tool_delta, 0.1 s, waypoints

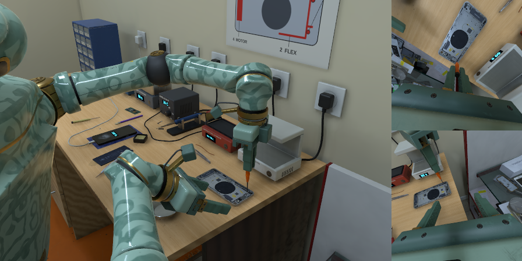R 27 447 549, 73 56 39, 48 -1 -88, 80. L 123 438 661, 0 100 0, 50 0 87, 10. Base. Camera 529, -1 46 89, 100 2 0

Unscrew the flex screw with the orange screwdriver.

R500499500500500501500 L500499502500500502491 B500500500
